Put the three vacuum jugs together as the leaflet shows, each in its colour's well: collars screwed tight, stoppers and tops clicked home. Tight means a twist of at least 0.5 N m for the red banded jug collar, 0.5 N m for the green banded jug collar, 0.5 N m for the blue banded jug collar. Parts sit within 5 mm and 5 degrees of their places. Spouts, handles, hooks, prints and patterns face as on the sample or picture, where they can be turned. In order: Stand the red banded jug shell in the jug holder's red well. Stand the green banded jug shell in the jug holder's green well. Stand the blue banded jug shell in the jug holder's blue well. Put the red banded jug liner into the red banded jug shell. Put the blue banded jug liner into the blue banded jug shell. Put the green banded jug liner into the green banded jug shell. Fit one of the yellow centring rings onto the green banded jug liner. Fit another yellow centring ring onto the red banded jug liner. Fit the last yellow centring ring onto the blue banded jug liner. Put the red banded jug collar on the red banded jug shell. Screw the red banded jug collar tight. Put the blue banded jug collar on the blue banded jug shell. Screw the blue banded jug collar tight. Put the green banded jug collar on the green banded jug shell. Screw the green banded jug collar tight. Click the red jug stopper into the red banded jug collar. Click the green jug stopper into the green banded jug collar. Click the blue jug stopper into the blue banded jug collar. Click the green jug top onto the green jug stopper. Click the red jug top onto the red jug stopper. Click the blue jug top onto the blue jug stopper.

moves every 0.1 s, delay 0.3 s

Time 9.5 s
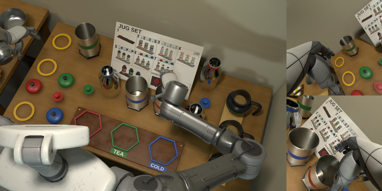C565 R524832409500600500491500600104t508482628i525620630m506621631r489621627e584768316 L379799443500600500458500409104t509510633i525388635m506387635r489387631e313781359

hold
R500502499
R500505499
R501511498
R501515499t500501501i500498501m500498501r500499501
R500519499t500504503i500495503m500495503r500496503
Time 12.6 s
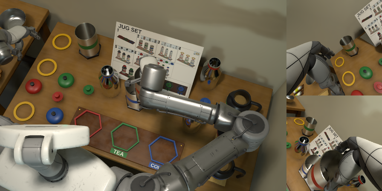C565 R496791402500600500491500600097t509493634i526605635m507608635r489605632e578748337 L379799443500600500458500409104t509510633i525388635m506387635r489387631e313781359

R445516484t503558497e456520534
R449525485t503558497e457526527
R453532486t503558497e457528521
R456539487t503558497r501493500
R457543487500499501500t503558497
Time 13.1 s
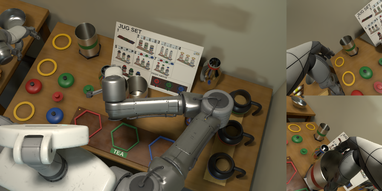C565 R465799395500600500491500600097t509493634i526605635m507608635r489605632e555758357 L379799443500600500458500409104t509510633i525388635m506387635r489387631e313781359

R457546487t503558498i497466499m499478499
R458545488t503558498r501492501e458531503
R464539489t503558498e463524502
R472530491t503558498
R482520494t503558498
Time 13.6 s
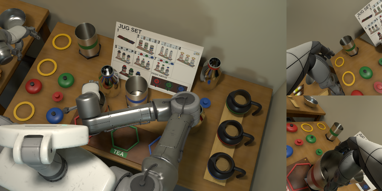C565 R441822389500600500491500600097t509493634i526605635m507608635r489605631e533776361 L379799443500600500458500409104t509510633i525388635m506387635r489387631e313781359

R489512495t504558498r501493501
R496505497t504558498
Rt504558498
Rt504558498
Rt504558498
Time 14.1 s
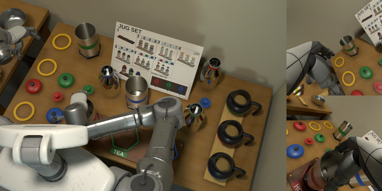C565 R432833386500600500491500600097t509493634i526605635m507608636r489605632e524783361 L379799443500600500458500409104t509510633i525388635m506387635r489387631e313781359

Rt504558498i496466499
R500499499t504558498
R500501500500501500500t504558498
R500504500t504558498
R500506499t504558498
R501507499t504558498
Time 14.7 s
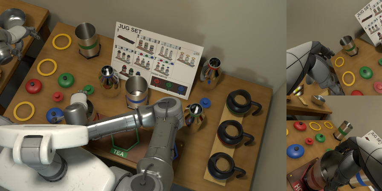C565 R432833386499600500491500600097t509493634i525605635m507608636r489605632e524783360 L379799443500600500458500409104t509510633i525388635m506387635r489387631e313781359

R501507499t504558498
R501506499t504558498
R500505498t502544502i498474501m500484500r501495500
Rt500515502i499491501m500494500r500498500
Rt500500499i500501500m500501500r500501500
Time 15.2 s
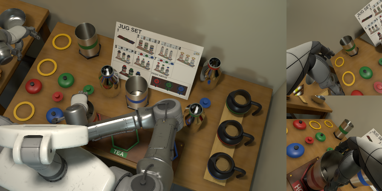C565 R432838387499600499491501600097t509493634i525605635m507608636r489605632e524785359 L379799443500600500458500409104t509510633i525388635m506387635r489387631e313781359

R501498499
Rt500500499i500501500m500501500r500501500
Rt500499500m500501500r500501500
Rt500497499i500503500m500503500r500503500
Rt499492496i500508499m500508497r500509498
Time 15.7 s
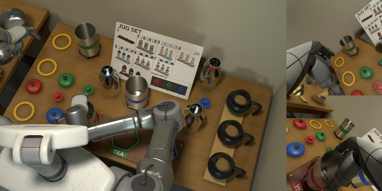C565 R432839387499600500491500600101t509491632i525607635m507609636r489606632e524785359 L379799443500600500458500409104t509510633i525388635m506387635r489387631e313781359

Rt499491495i500510497m500508497r500511497
Rt499494497i500507497r500509497
Rt500499500m500502499
Rt500502501r500502499
Rt500502501
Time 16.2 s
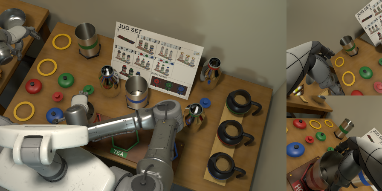C565 R432838387500600500491500600104t508482628i525616633m507618633r489616630e524785359 L379799443500600500458500409104t509510633i525388635m506387635r489387631e313781359

Rt500502501
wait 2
Lt499504499i500495498m500498499
Lt498513494i500486493m500489494r500494497
Lt498521488i500475483m500480487r500486492
Lt498522486i500474479m500474481r500479485
Lt499516489i500484484m500484486r500480484
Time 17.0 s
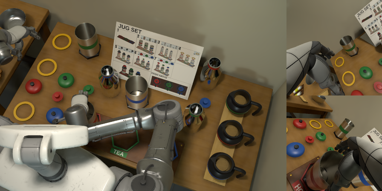C565 R432838387500600500491500600104t508484630i525618632m507619632r489619628e524785359 L379799443500600500458500409104t508513632i525386634m506386635r489386631e313781359

Lt499509493i500493491m500492492r500488489
Lt500504496m500496495r500493493
Lm500497497r500495495
L501499499t500500499i500502502m500502502r500502502
R502494499e502494503 L504500502t500497502i500506506m500507507r500507507
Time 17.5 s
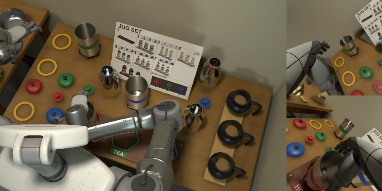C565 R432838387500600500491500600104t508484630i525618632m507619632r489619628e524785359 L379799443500600500458500409104t506538616i525358613m507360615r489361613e313781359

R505488499 L509503507t501493505i500509509m500510510r500511510
R511482500 L518508516t501492508i500510509m500511509r500511509
R518478501 L527513524t501488509i500511509m500511509r500511508
R530472503 L534518531t501489507i500511508m500511508r500505504
R540468503e538477498 L539523536t501489505i500506504m500505504r500505503
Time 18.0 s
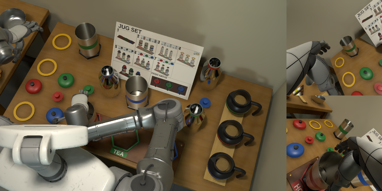C565 R433835387500600500491500600104t508484630i525618632m507619632r489619628e526783360 L382800445500600500458500409104t506535618i525365619m507366621r489367618e316782364

R546468503e546474494 L543526540i500505504m500504503r500504503
R549471504e547474489 L545527541t500496501i500502501m500502500
R553472504e551472483 L544528541t498489504i500513505m500508502
R555472504e553470478 L542527539t500503499i500502501m500501501
R557472504e552468473 L541526538t500503498m500499500
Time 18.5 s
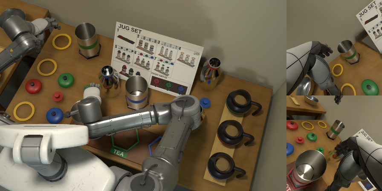C565 R451821389499600500491500600104t508484630i525618632m507619632r489619628e546772357 L401812464500600499458499409104t508518629i525377629m506378630r489378626e334789383

R556472504e550467469 L540525537t499506496
R554472504e544466467 L536522533t500501499
R552473504e541467464 L531519527t500499501
R553473505e536465462 L521513519502500500500
R555472505 L513507511
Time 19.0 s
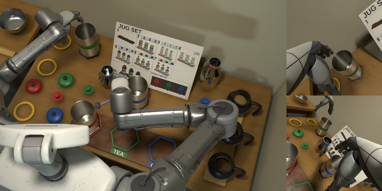C565 R481806392499600500491500600104t508484630i525618632m507619632r489619628e572755342 L422826485500600498458498409104t508519628i525380631m506380631r489379627e358794397

R556471504 L506502504
R556471504
R554472504
R552473505
R552474505e511469463
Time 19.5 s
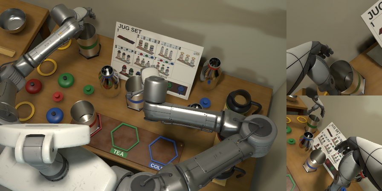C565 R509792395499600500491500600104t508484630i525618632m507619632r489619628e589737319 L430832493500600500458499409104t508518629i525380630m506380631r489379627e367794400

R551474505
R543477503
R533482502
R523488502
R515491501
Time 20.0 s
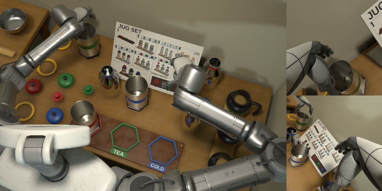C565 R537778398499600500491500600104t508484630i525618632m507619632r489619628e595722300 L430832493500600500458500409104t508518629i525380630m506380631r489379627e366795400

R507495500
hold
hold
hold
hold
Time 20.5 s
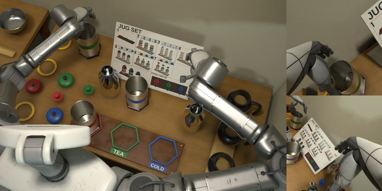C565 R546773399499600500491500600104t508484630i525618632m507619632r489619628e595720296 L430832493500600500458500409104t508518629i525380630m506380631r489379627e366795400

R499500499 L499499498
R498500499
hold
L499498499
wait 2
L499502499
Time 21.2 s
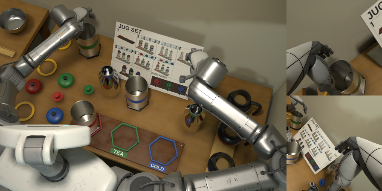C565 R546774399499600500492500600104t508484630i525618632m507619632r489619628e595720297 L430831493500600500458500409104t508518629i525380630m506380631r489379627e366795400

L499506500
L499512500500501499500
L499515500t500497501i500502501m500501501r500502501
L499517499t501494503i500505503m500505503r500506503
L500517499t501491504i500508504m500508504r500509504
L500514499t501490504i500510504m500510504r500510503
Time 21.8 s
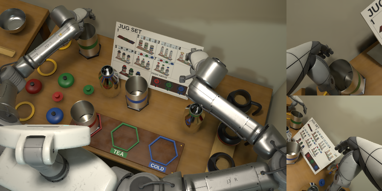C565 R546774399499600500492500600104t508484630i525618632m507619632r489619628e595720297 L430835493500600500457500410104t508518629i525380631m506380631r489379627e366796399

L500509499t501491502i500511502m500510502r500510502
L499504498t501496501i500508501m500510501
Lt499504499i501500500m501500500r500505500
Lt499483503i500509503m500505501
Lt501460502i499522503m500510501r500501500
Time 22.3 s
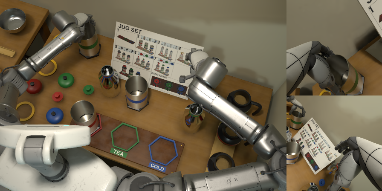C565 R546774399499600500492500600104t508484630i525618632m507619632r489619628e595720297 L430842493500600500457500410099t509507633i525393635m506391635r489393631e368798398

L500499499t503444497i498531501m499516500r500508501
L500494498t502446497i498531501r500509501
L501488497500501500500t502445497i497534499m500520499
L502478493500503500500t502445497
L504469487500505500500t502445497
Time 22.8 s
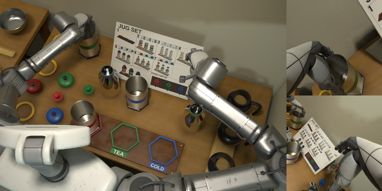C565 R546774399499600500492500600104t508484630i525618632m507619632r489619628e595720297 L430843493500600500457500410095t510504634i526394636m507392636r488395631e367798398

L507457479500508500500t502444497
L509450473500510500500t502444497
L511447468500513500500t502444497
L513448465500514500500t502444497
L513449464500515500500t502444497
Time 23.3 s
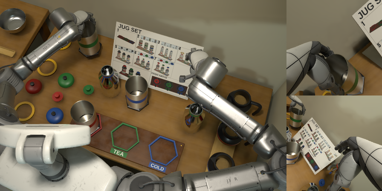C565 R546774399499600500492500600104t508484630i525618632m507619632r489619628e595720297 L432828486500600500449500414095t509505634i526395636m507392635r488395631e361794399

L513451465499514500500t502444497r501508501
L513451464499515500500t502444497
L514451462499516500500t502444497
L515456458499517500500t502444497
L516464454499518500500t502444497m499519499
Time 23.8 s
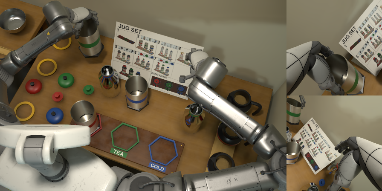C565 R546774399499600500492500600104t508484630i525618632m507619632r489619628e595720297 L439803469500600501430501429095t509505634i526395636m507392636r488395632e355785402

L517475452499519499500t502444497
L518484450499520499500t502444497
L520493446499522500500t502444497
L522499442499524500500t502444497
L522501442499524500500t501444497
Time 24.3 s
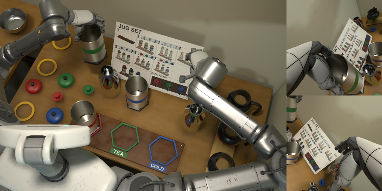C565 R546774399499600500491500600104t508484630i525618632m507619632r489619628e595720297 L447785446500600501411501455095t509505634i526395636m506392635r488395632e354779405

L521502443499523500500t501444497
L521505443499523500500t501444497
L521510443499523500500t501444497e521513500
L520518445499522499500t501444497m500519499e522519495
L519526448499521499500t501444497e521523492
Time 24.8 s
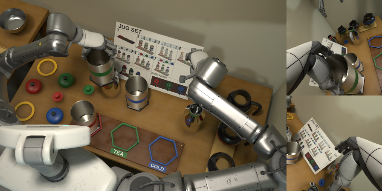C565 R546774399499600500492500600104t508484630i525618632m507619632r489619628e595720297 L458786417500600501400500495095t509505634i526395636m506392635r488395632e360782407

L517533455499519500500t501445497
L514538461499516500500t501445497
L512544464499514500500t501445497
R499499499 L512548465499514499500t501445497
L511549467500514499500t501445497r502508501
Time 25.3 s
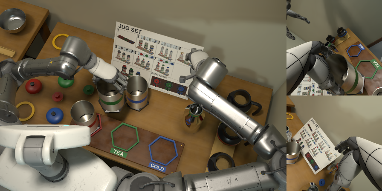C565 R546774399499600500491500600104t508484630i525618632m507619632r489619628e595720297 L468799391500600501405499532095t509505634i526395636m506392635r488395632e370793402

L511547469500512499500t501445497e509526477
L509539474500510500500t501445497
L506530479500508500500t501445497
L503520486500506499500t501445497
L502513491500503499500t501445497
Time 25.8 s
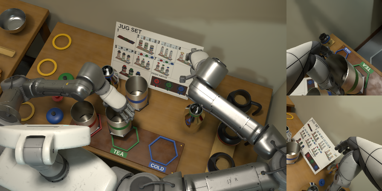C565 R546774399499600500492500600104t508484630i525618632m507619632r489619628e595720297 L474825374500600500415500553095t509505634i526395636m507392635r489395632e374806391

L501505495t501445497
L499501497t501445497
Lt501445497r501507500
Lt501445497
L499498500t501445497
